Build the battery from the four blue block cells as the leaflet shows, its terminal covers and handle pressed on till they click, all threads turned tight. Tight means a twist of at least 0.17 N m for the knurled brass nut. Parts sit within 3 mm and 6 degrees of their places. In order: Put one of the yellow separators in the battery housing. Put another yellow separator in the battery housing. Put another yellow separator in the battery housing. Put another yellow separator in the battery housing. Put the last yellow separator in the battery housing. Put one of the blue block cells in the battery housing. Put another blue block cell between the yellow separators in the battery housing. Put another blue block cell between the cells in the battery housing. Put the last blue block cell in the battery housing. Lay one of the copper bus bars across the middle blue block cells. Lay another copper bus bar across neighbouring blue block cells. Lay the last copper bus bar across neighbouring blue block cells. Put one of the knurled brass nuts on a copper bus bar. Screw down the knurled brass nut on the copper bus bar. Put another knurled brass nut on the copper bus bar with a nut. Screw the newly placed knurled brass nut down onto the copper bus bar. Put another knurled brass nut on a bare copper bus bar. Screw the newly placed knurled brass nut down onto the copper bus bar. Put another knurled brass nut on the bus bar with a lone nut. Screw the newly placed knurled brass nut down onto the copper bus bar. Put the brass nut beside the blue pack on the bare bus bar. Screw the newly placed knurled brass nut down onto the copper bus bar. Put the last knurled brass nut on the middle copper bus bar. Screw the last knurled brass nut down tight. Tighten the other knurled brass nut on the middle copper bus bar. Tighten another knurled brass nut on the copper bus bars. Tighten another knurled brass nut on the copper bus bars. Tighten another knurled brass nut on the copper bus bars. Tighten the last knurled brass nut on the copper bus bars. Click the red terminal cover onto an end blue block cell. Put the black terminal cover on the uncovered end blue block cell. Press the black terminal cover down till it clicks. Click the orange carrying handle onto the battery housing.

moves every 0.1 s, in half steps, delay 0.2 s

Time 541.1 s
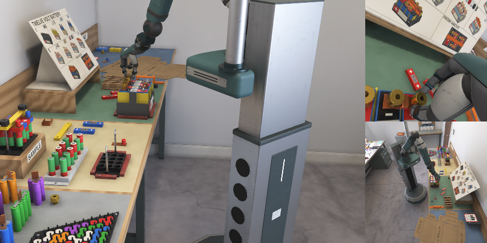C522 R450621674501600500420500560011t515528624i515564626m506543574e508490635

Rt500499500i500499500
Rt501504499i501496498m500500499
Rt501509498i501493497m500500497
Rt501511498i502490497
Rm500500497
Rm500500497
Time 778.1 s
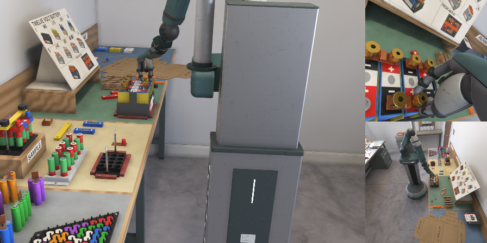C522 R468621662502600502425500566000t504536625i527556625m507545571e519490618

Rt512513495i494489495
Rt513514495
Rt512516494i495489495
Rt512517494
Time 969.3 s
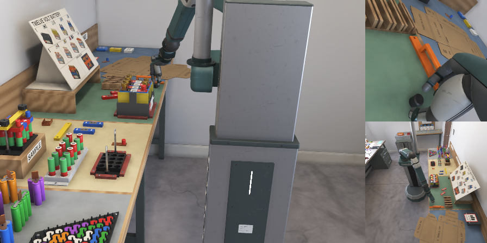C522 R475648737500600500451500587020t516522624i515571625m506543574e521530662

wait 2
Rt500504500i500496500
hold
Ri500496500
Rt500503500i500496500
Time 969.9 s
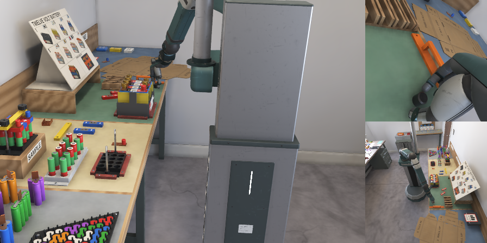C522 R475650737500600500451500587019t516523624i515571625m506543574e521532662

Rt499503500i499496500
Ri500496500
Rt499503500i500495500
Rt500503500i500495500
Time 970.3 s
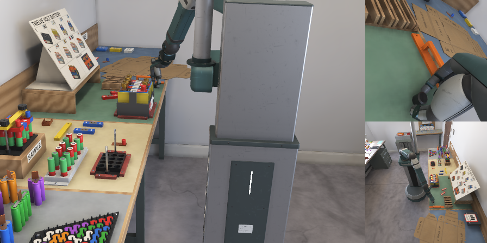C522 R475649737500600500451500587012t516527624i515566625m506543574e521532662

Rt500503500i500495500
Ri500497499
Rt501509498i502490497m500500498
Rt502517495i503484494m500500497
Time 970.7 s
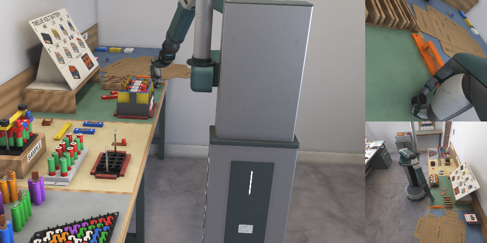C522 R475649737500600500451500587008t515529624i515562626m506543574e521531662

Rt502519494i503483493m500500497
Rt502520494i503482493m500500497
Rm500500497
Rm500500497
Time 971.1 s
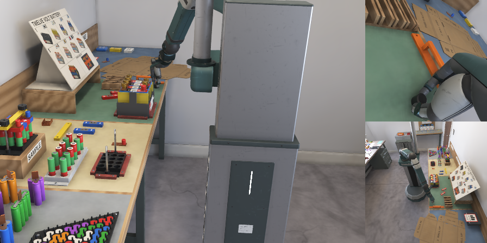C522 R475650737500600500451500587006t515531624i516560625m506544571e521532662

Rm500500497
R500488500
R499468499m500500497
R498442493
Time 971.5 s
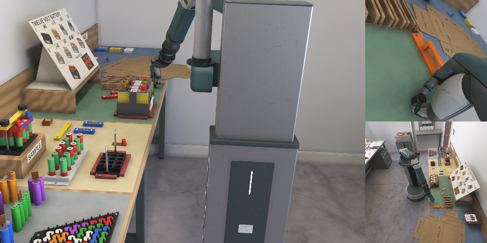C522 R475650737500600500451500587006t515531624i517560625m506544568e521532662

R495422482500498500500m500500497
R492406473500496500500
R489396465500494500500
R489390457499494499500t503519493m500501499
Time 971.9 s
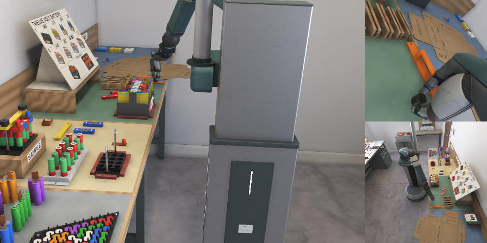C522 R474639735500600500451500587006t515531624i517560625m506544565e522522659

R487388447499494499500
R483398430499492499500
R480422407499488499500
R479452388499484499500
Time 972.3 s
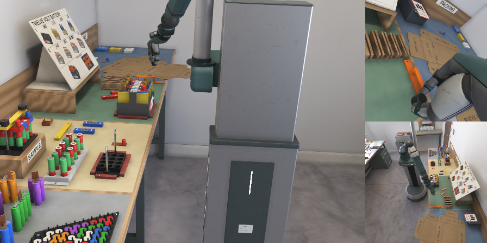C522 R472616727500600500447500585006t515531624i517560625m506545563e524503649

R481478373500484500500
R487498367500484500500
R492510367499482499500
R497524377499484499500
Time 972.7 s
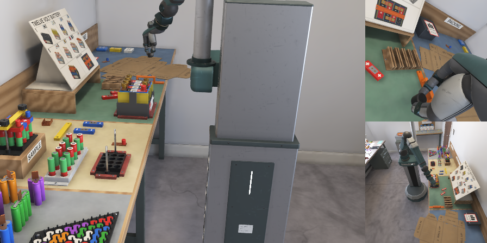C522 R468605705500600501439499579006t516531624i517560625m506545563e527489635

R500542394497486500500
R503550415497488500500
R503544438499492499500
R503530462500494500500
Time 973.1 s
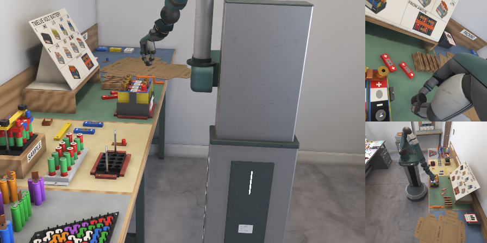C522 R468608682500600501431499572006t516531624i517560625m506545563e526484626

R501514482500498500500
hold
hold
hold
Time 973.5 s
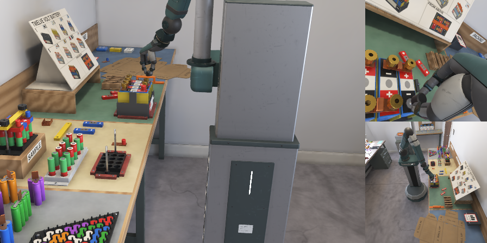C522 R469616671500600500427500568006t516531624i517560625m506545563e523485626

R497510506
R495522512499502499500
R496524510
R497520506
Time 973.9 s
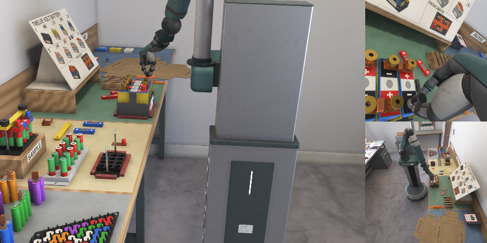C522 R469617672500600500427500568006t516531624i517560625m506545563e522486626

R501516501
R503514500
R500510500
hold
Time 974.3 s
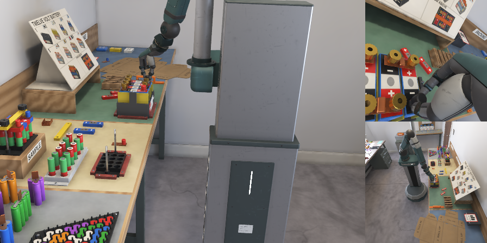C522 R468621673501600499428501569006t516531624i517560625m506545563e520489629

hold
R501504499t504524491i503476490
R500508500t506539480i507462478m500500501
R500512500t509549469i509453465
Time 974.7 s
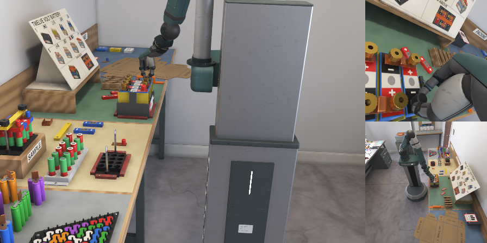C522 R468622673500600499428501569006t515532624i517560625m506545563e519490630

R500514500t511549468i508453464
R501514501m500500499
R504512504t505545469
R513508501t498527480i510461471
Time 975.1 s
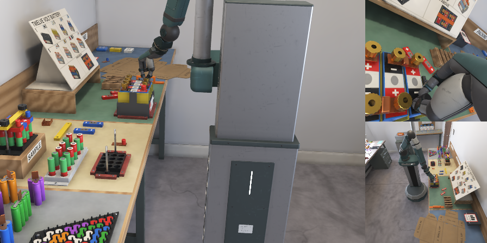C522 R468624672500600499427501569000t518536623i517558624m506545564e518491630

Rt495515489i508466474
Rt494514490i508468475
R518504495t494516489i508467474
hold
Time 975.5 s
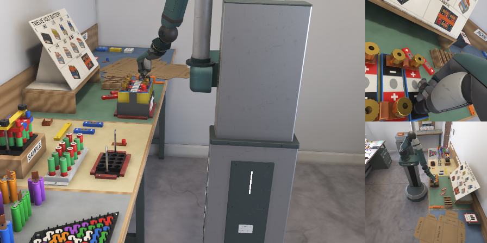C522 R466625673500600500427500569000t528561611i518546620m506545563e517492631

Ri508466473
R506498500500500500500t494515489i508466472
Rt494514489i508466471
Ri508467471
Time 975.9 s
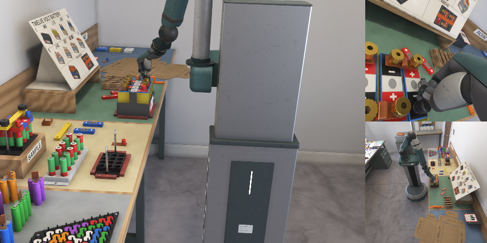C522 R466625674500600500428500569000t528562611i518547620m506545563e517492631

Rt495513490i507468471
R507500493i507470472
Rt495511492i506471473
Rt494506497i503478481m500501498
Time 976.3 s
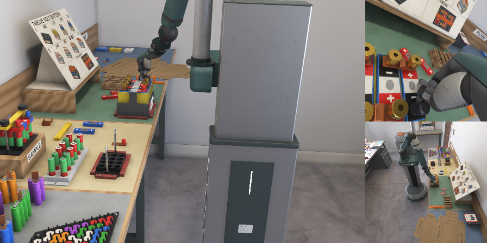C522 R466624674499600500428499569000t529562611i518544619m506545563e517492631

Rt493500502i501487489m500501497
Rt492495506i499493494
Rt488465516i493524507m500499500
Rt488471515i492524507m500498514
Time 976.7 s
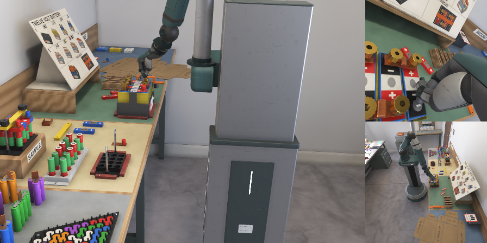C522 R467624674500600500428500569000t530560612i520541615m506546561e517492631

Rt488478511i491522505
Rt493497501i495514501
Rt494503499i496509499
Rt494504499i496507499
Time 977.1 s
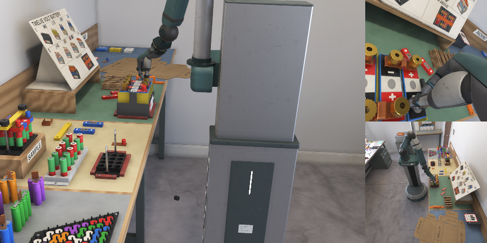C522 R466624673499600500428500569004t523536627i515566622m506543572e517492631

R503504503t495510498i497510499
Rt497533487i500485495m500500498
Rt501551471i504463485m500500497
Rt503556459i507456478m500500497
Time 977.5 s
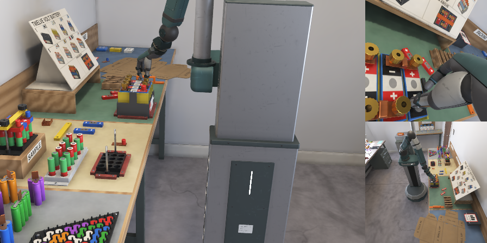C522 R467624673500600500428500569007t523539627i514577622m506544574e518492631

Rt502533468i500466481m500500497
Rt491485504i487518505m500499500
Rt490482505i492513505m500500504
R500500500
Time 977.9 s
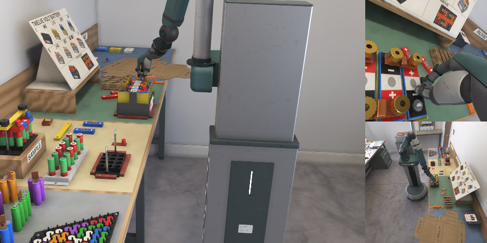C522 R467625674500600500428500569000t526557620i520563619m506544570e517492631

Rt497490502i498503500
Rt497493502i500501501
hold
Rt497494502
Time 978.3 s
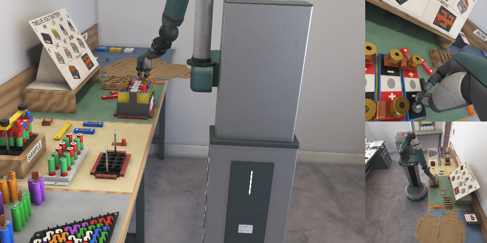C522 R466624674499600500428499569000t518548623i514575624m506544574e517492631

Ri499499500
Rt497495502
Ri500499500
hold
Rt498493502
hold
Rt499507496i501490497m500500499
Rt502527484i504469488m500500497
Rt506541468i508456475
Ri506464478m500500497
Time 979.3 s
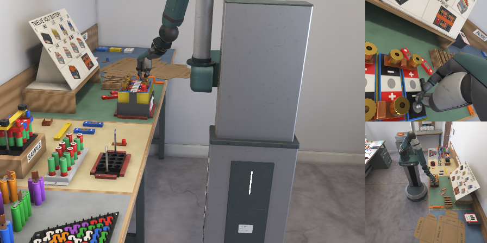C522 R467624674500600500427500569000t517549622i514572624m506544574e517492631

Rt504526479i505470484m500500497
Rt500517487i503477489m500500497
Rt498510492i500483493m500500497
Rt498504496i501491497m500500497
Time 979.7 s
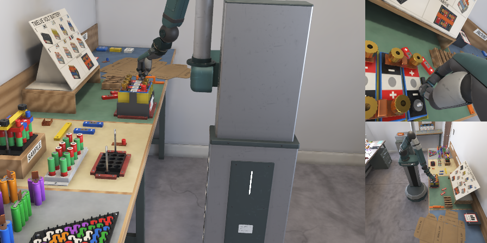C522 R467625674500600500428500569000t521560617i518565622m507544570e517492631

Rt498498499i500498500m500500497
Rt498492502i499506502m500500497
Rt497486505i498513504m500500497
Rt498492503i499507502m500501498
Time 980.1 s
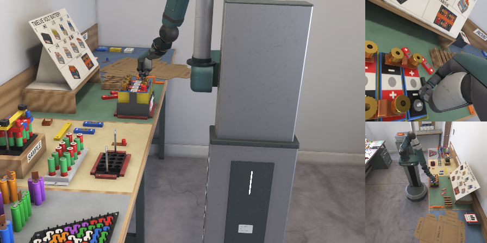C522 R467625674500600500428500569000t519556617i515565622m507544566e517492631

Rt502516491i503480493m500501500
Rt505535475i507458478m500500501
Rt506537472i508459475
Rt504526480i505469482m500501498
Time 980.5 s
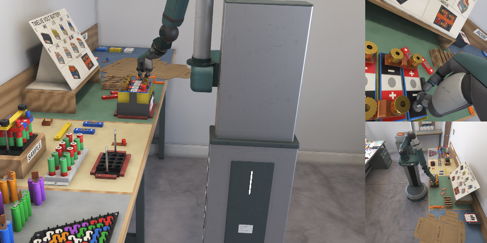C522 R467624674500600500428500569000t518551618i515568624m507545563e517492631

Rt502519485i503475487m500500497
Rt500513489i501481492m500501497
Rt499506494i500488496m500501497
Rt499499498i500495500
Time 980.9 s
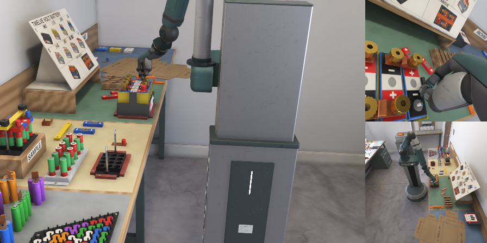C522 R467625674500600500428500569000t520559615i518564622m507545562e517492631

Rt498493502i499503503m500501498
Rt498487504i499511504m500501498
Rt498485506i499514504m500500501
Rt500504499i501494498m500498505
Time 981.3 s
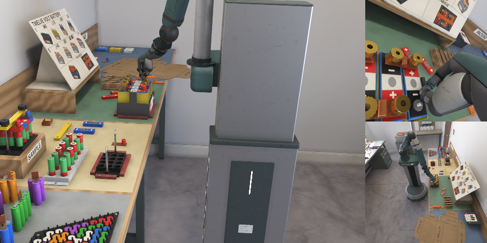C522 R467625674500600500428500569000t519555615i515564623m507546559e517492631

Rt503527485i505468485m500498506
Rt507540471i509454471m500499504
Rt505531475i507466477m500500501
Rt505528476i507467479m500501499
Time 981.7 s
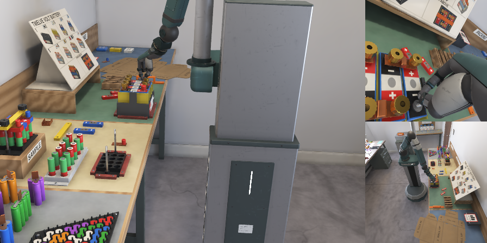C522 R467624674500600500428500569000t518555616i516562623m507545563e517492631

Ri506468480
Rt505526475i506468480m500500499
Rt505525475i506469480m500500499
Rt504524475
Rt505523475i506469481
Rt505523476i506470482
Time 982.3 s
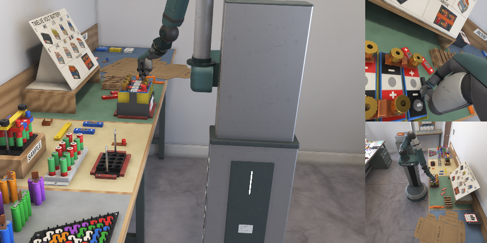C522 R467625674500600500428500569000t519558614i516562621m507545563e517492631

Rt504522479i505472485m500500499
Rt503517485i504478490m500501497
Rt502512490i503483495
Rt501507494i502489498m500501497
Rt500501498i501496501m500501498
Rt499495502i499503503m500501498
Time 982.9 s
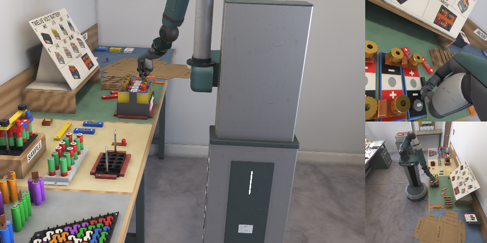C522 R467625674500600500428500569000t519556613i516562621m507546560e517492631

Rt498490504i498510504
Rt498485506i498515504m500500501
Rt500507498i501492497m500499505
Rt504530483i505468483m500498506
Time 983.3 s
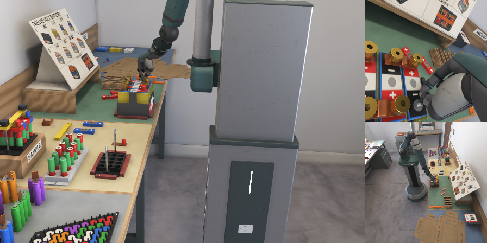C522 R467624674500600500428500569000t518551615i516565625m507546558e517492631

R501494501t504528485
R500470500t501503499i502488495m500499505
R503448503t498476507i499504502m500500506
R509434508500502500500t498465509i498512504m499501507
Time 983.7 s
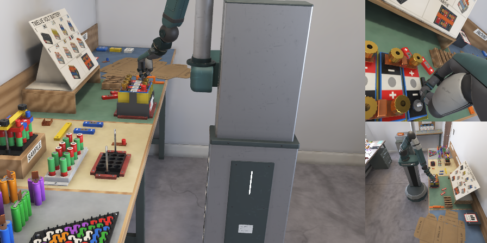C522 R467624674500600500428500569000t518556615i517561622m507544564e518492631

R525432523498506496500i498512503m500500503
R544444544497510492500m500500502
R564458560494514489500t499495501m500500502
R583470572491516486500
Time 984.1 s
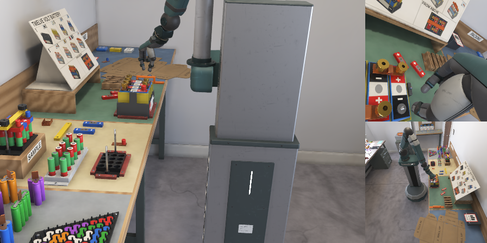C522 R468613675500600500428500570010t516531622i516568626m506545571e525484626

R596474576490518485500m500500502
R605474576490518485500
R610472570488518486500i500499500m500499501
R615474564488518486500
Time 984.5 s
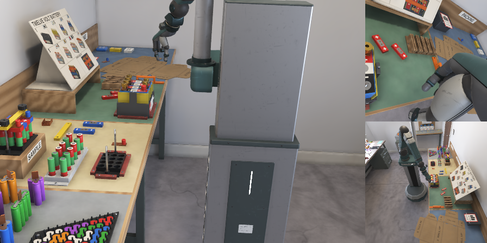C522 R485604689509599493438511577022t515521624i515573626m506544573e534481627

R618474558487518488500
R621474555488518489500
R625474548487518491500
R629474541484518491500
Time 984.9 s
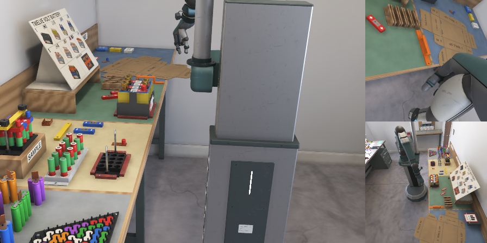C522 R508599702517597483450524583021t515522624i515572626m506543574e543480631

R630474534484518491500t500501500
R630474528484518493500
R631474521484518493500
R633476512483516495500
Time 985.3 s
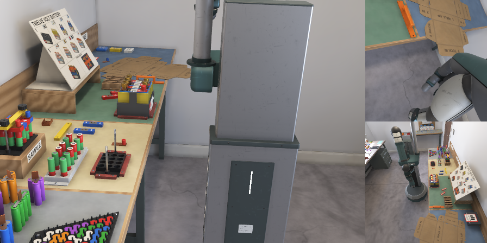C522 R533593710520593470463535586021t515522624i515572626m506543574e552480634

R632476505483516498500
R630476498483518498500
R631474491483518501500
R630474484483516501500
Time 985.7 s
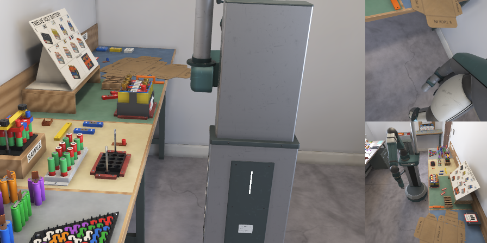C522 R559587712518588457475547585020t515522624i515572626m506543574e561481636

R628476477482516502500
R625476471483518503500
R622476466485518505500
R620474459483516506500
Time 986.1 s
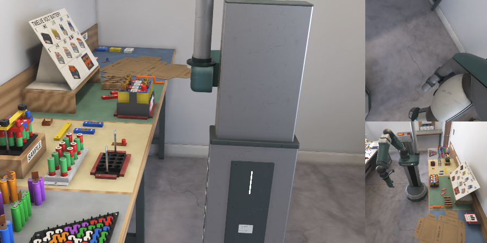C522 R586582708512582444486557581020t515522624i515572626m506543574e571482637

R614476453483516506500
R604478452485516508500
R585480456488514508500
R561484464492510506500
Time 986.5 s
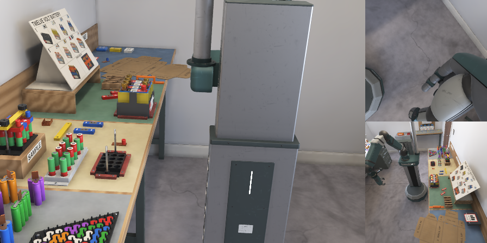C522 R611576700501575434493566575020t515522624i515572626m506543574e582485637

R542490476494508503500
R528494482496506502500
R519496488497502503500
R507498496499500501500
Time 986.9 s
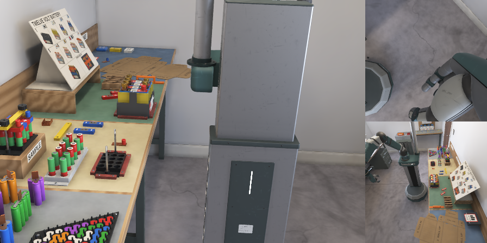C522 R625572691492571430497570571020t515522624i515572626m506543574e590486636

hold
hold
hold
hold
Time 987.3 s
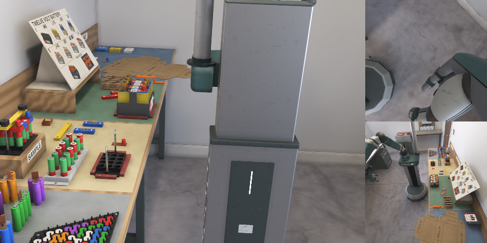C522 R627572690490569429497571570020t515522624i515572626m506543574e591487636

hold
B500500503
B500500508
B499500515
B499500521
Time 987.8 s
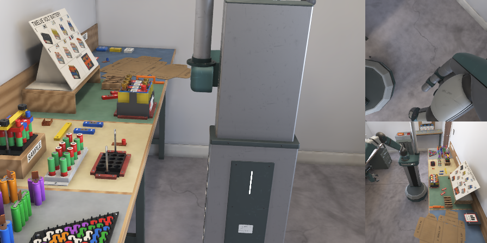C522 R627572690490569429497571570020t515522624i515572626m506543574e591487636

B498500528
B498500534
B498500539
B498500544
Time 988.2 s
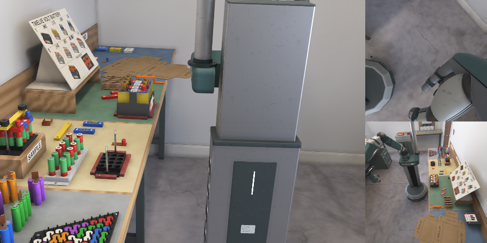C522 R620572693494569428493571570020t515522624i515572626m506543574e588487637

R499500501 B497500549
B496500555
B496500560
B496500565
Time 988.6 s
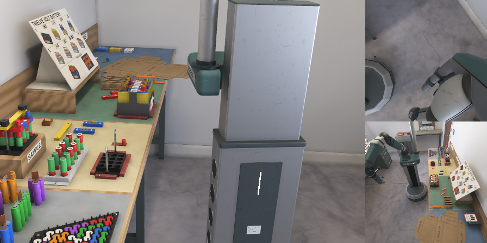C522 R605572699504569428484571568020t515522624i515572626m506543574e580487639

R497500500 B497500569
B496500573
B496500576
B495500579
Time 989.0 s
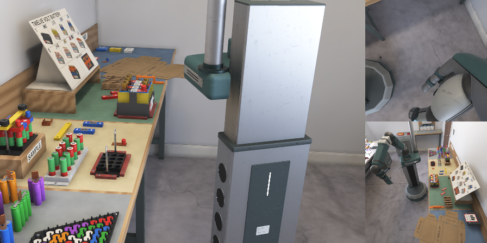C522 R581572703517569430472571564020t515522624i515572626m506543574e567487640

B495500582
B495500584
B495500586
B495500587
